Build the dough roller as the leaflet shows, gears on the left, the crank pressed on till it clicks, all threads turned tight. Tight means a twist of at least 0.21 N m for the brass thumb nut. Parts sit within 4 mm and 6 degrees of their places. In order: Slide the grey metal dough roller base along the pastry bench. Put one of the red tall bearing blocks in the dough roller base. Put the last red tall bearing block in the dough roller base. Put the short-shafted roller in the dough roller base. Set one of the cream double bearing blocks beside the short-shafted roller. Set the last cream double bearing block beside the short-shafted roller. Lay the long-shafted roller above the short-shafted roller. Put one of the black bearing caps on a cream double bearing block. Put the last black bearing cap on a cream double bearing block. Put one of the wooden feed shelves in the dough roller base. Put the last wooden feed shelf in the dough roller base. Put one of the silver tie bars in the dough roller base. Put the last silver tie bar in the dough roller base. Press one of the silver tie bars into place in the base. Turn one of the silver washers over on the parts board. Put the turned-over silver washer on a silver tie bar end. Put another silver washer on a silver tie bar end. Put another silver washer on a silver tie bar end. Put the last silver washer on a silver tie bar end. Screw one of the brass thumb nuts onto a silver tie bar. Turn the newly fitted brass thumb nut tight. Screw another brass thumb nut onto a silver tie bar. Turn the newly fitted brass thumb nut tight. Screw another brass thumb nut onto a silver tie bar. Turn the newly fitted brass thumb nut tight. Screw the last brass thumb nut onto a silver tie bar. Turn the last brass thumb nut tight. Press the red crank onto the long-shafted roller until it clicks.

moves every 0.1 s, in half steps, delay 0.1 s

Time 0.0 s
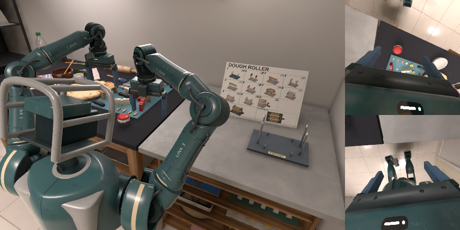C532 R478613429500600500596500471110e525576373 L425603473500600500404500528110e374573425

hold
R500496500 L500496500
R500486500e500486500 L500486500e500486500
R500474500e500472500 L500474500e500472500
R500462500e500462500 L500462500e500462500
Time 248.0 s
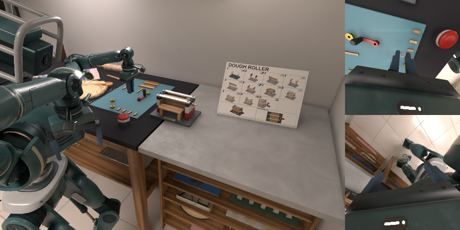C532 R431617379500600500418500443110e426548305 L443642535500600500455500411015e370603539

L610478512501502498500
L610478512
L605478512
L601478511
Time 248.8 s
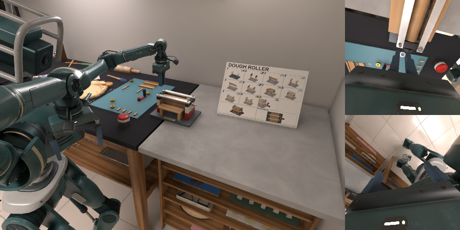C532 R431617378500600500418500443110e426548305 L485633539500600500454499411015e413599539

hold
hold
hold
hold
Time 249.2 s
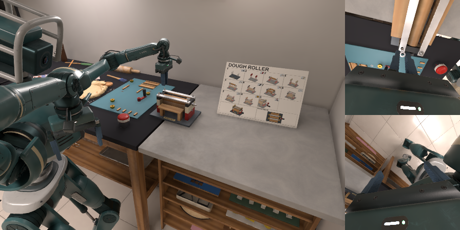C532 R431617378500600500418500443110e426548305 L488633540500600500454500411015e416599538

L502512501
L502522501
L499522502
L500514500500500500506
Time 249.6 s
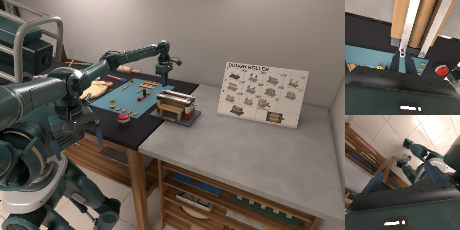C532 R431617378500600500418500443110e426548305 L488636540500600500454500411015e416599538

L500508500
hold
hold
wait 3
L500504500
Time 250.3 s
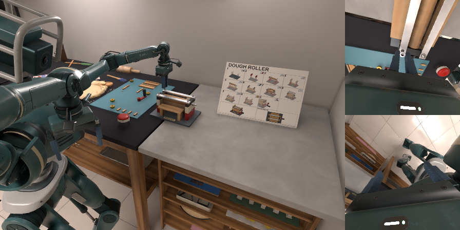C532 R431617378500600500417500443110e426548305 L488637540500600500454500411015e415600538

L500508500
L500512500
L500510500
hold
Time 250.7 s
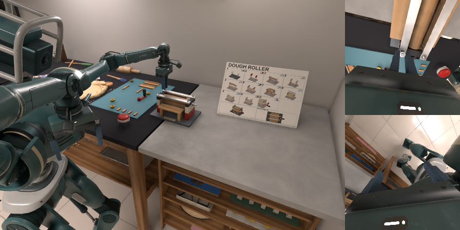C532 R431617378500600500418500443110e426548305 L488639540500600500454500411015e415600538

hold
hold
L500506500
L500512500
L500512500
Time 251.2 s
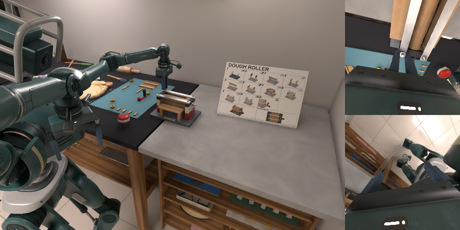C532 R431617378500600500418500443110e426548305 L488640540500600500454500411015e415600538

L500510500
L500506500
hold
hold
L500502500500500500515
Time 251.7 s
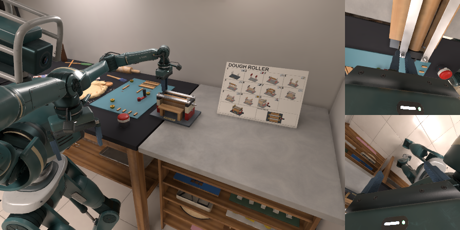C532 R431617378500600500418500443110e426548305 L488642540500600500454500411015e414601539

hold
hold
hold
hold
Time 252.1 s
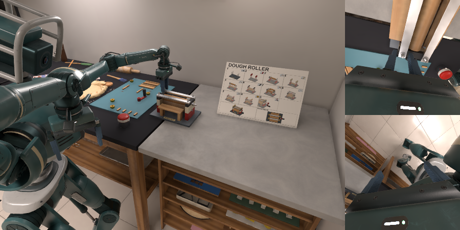C532 R431617378500600500418500443110e426548305 L488642540500600500454500411030e414601539

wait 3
L496480503
L488464509500502500500
L462476527500506500500
L436500547500508500500
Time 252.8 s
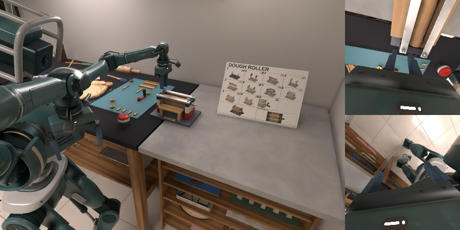C532 R431617378500600500417500443110e426548305 L486637541500600500453500412030e414600539

L418510558500510500500
L414512562500510500500
L414512562500510500500
L414514562499512502500
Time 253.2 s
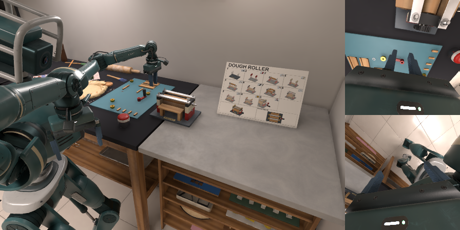C532 R431617379500600500418500443110e426548305 L468639554500600500447500415030e398601542

L414514562499512502500
L414512562500510500500
L411512563500510500500
L414512562500510500500e445506493
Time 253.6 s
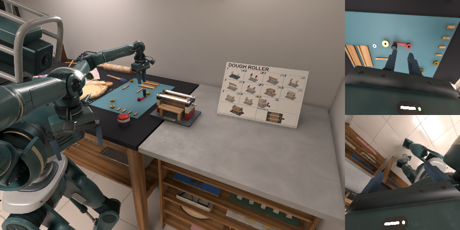C532 R431617379500600500417500443110e426548305 L449642568500600500440500420030e382601542

L414514562500510500500e450506491
L414512562500512500500e455504491
L411512563502512501500e462502491
L414514562500510500500e469502490
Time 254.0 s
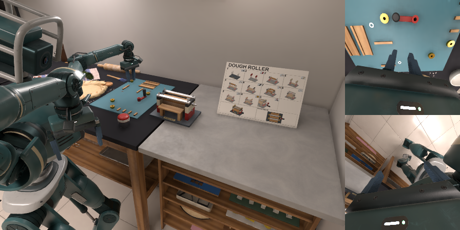C532 R431617379500600500417500443110e426548305 L430644582501600499433500426030e371602540

L417520562500510500500e476500494
L424530557500510500500e481500497
L450548537e488504498
Re500502500 L474564518502502501500e492508498
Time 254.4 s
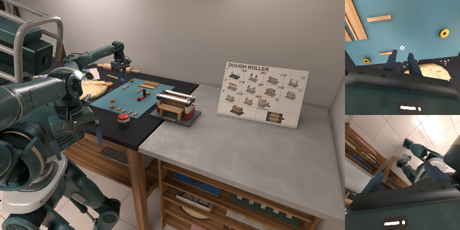C532 R431617379500600500418500443110e426548305 L413650595501600499428500430030e365602538

L493558505502502501500e496508498
L499540502e500506500
L500520500
hold
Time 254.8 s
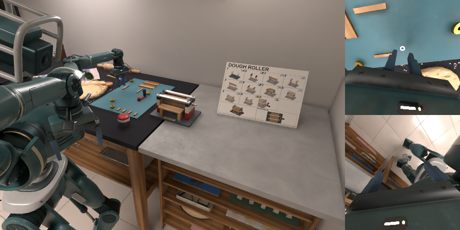C532 R431617379500600500417500443110e426547305 L411661596500600499427500431030e364604538

hold
hold
L500518500502500501496
L501534498
L501536498
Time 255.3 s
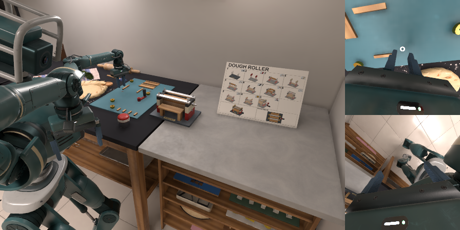C532 R431617378500600500418500443110e426547305 L411662596500600500427500431028e364604538

L502528501
L500524500502500501500
L500518500
L500510500
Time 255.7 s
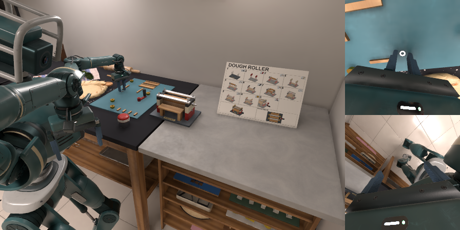C532 R431617379500600500418500443110e426547305 L412669596500600501427500431026e365605538

hold
L500504500
hold
L500504500500500500496
hold
L502504501500500500496
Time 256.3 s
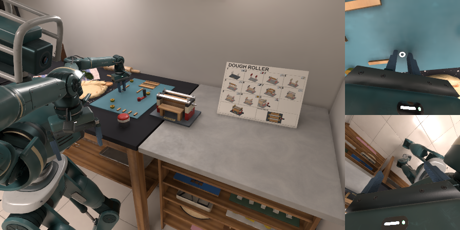C532 R431617378500600500418500443110e426547305 L411670596499600501427500431026e365605538

L502504501500500500496
hold
L502504501500500500496
hold
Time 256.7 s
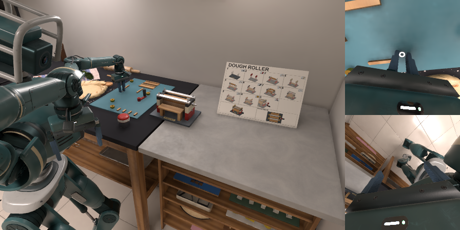C532 R431617378500600500418500443110e426547305 L411670596499600501428500431019e365605538

L502504501500500500496
hold
L499504502500500500496
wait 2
L499482502
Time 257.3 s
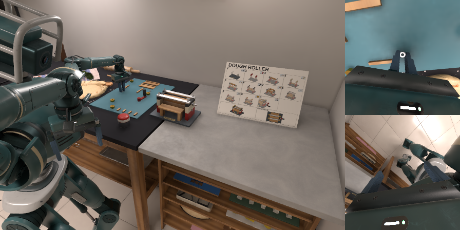C532 R431617378500600500417500443110e426547305 L412670596499600501427500431014e365605538

L499458502
L498436499e491498495
L499424497
L500410500
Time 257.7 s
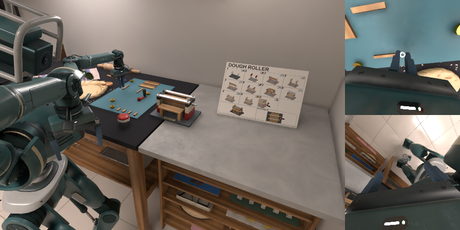C532 R431617378500600500418500443110e426547305 L411660596499600501428500431014e364604537

L500398500
L506394494
L518400483500502500500
L542428464e516470504
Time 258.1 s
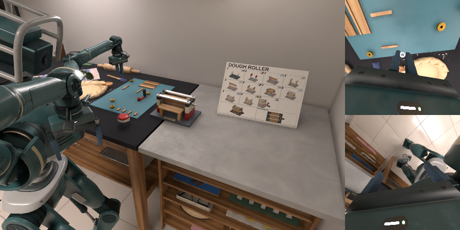C532 R431617379500600500418500443110e426547305 L412641595500600501428500431014e365601538

L565456447499504502500e513462500
L581480435e519466503
L585494432498504499500
L586500430499504497500
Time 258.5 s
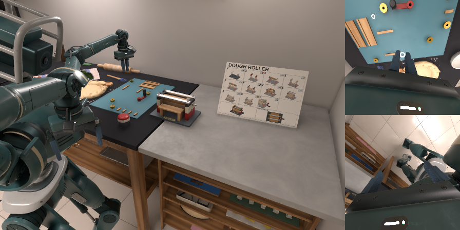C532 R431617378500600500418500443110e426548305 L427629583499600501426500433014e369594539

L583502431498504499500
L583500431498504499500
L583500431498504499500
L583500431500504500500
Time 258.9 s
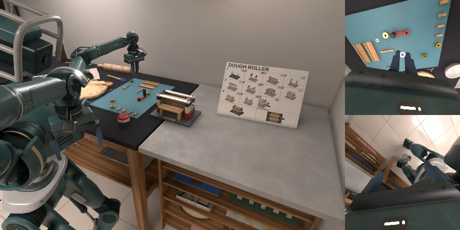C532 R431617378500600500418500443110e426547305 L445630568500600500424500435014e377595541

L583500431500504500500
L582500433500504500500
L582500433498506499500
L583500431
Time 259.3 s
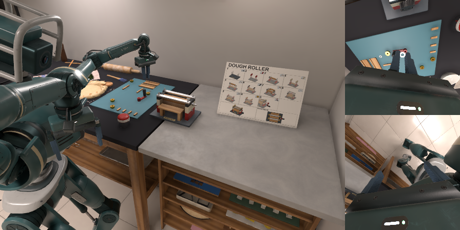C532 R431617378500600500418500443110e426547305 L461630555499600500422500437014e391600542

L583500431500504500500
L585500432501504498500
L585500432501504498500e587510479
L583500431500504500500e581492476
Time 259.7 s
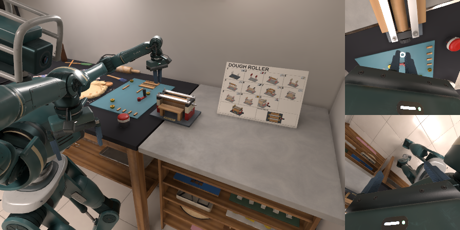C532 R431617379500600500418500443110e426547305 L481630538500600500420500440014e410605540

L583498431498504499500e577482471
Re502498501 L583498431498504499500e573474467
L583502431500504500500e572470459
L583500431501506498500e570472454
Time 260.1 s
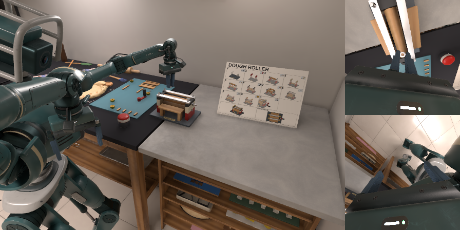C532 R431617379500600500417500444110e426547305 L499630523499600499418499442014e427602533

L583498431e572478446
L576498439499504497500e569484444
L565502447
L540514467500502500500
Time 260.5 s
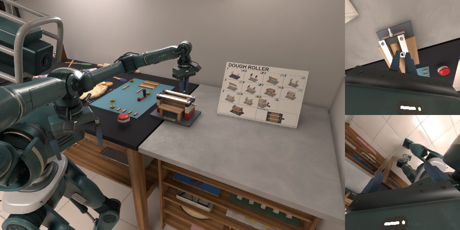C532 R431617378500600500417500443110e426548305 L516629509500600499416499445014e443596521

L520520484
L507514495
hold
hold
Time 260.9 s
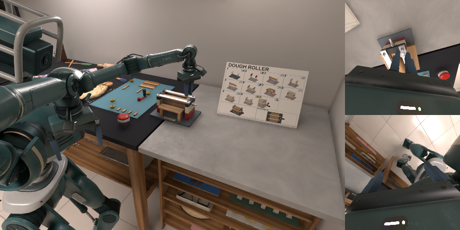C532 R431617379500600500418500443110e426548305 L520632505500600499416499446014e448597516

hold
L500512500
L498522499
L500522500
L500516500
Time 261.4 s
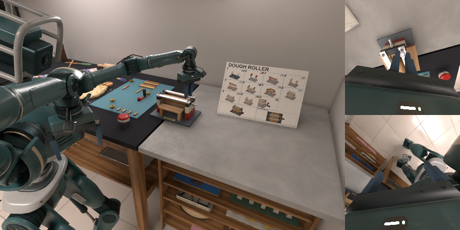C532 R431617378500600500417500443110e426548305 L520635505500600499416499446014e448598517

L500508500
hold
hold
L500506500501500498500
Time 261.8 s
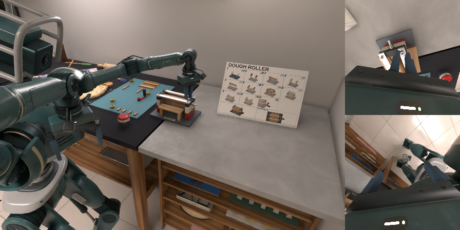C532 R431617378500600500417500443110e426548305 L520637505500600499416499446014e448599517

L500510500
L499512502
L502510501
L500506500
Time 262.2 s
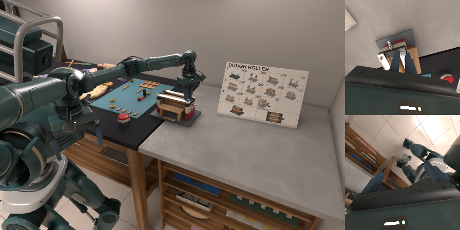C532 R431617379500600500417500443110e426548305 L520639505500600500416500446014e447600518

hold
hold
hold
L500504500
L500510500
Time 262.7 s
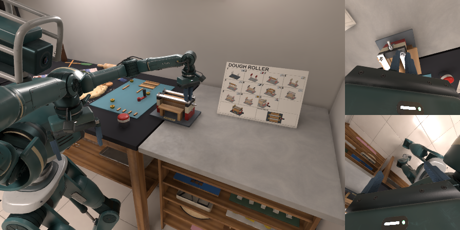C532 R431617378500600500417500443110e426548305 L520639505501600500416500446014e447600518

L500512500
L500512500
hold
hold
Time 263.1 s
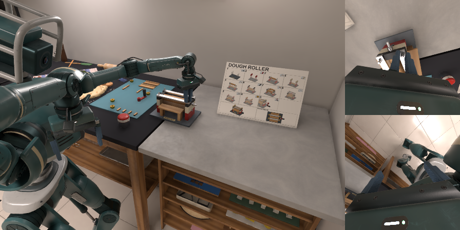C532 R431617378500600500418500443110e426548305 L520642505501600500416500446014e447601518

L500502500500500500516
hold
hold
hold
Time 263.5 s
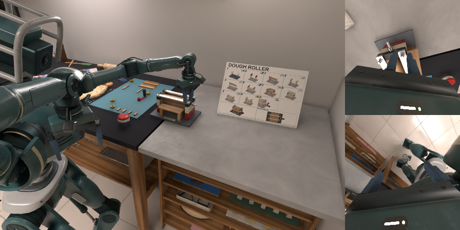C532 R431617378500600500417500443110e426548305 L520642505501600500416500446029e447601518

hold
hold
L500480500
L498456504
L486442513
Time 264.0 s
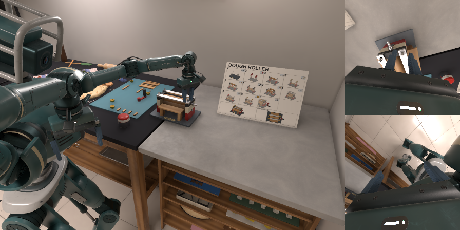C532 R431617379500600500418500443110e426548305 L520640505500600500416500446030e447600518

L470446529
L446468553
L430488571
L420498580499498502500
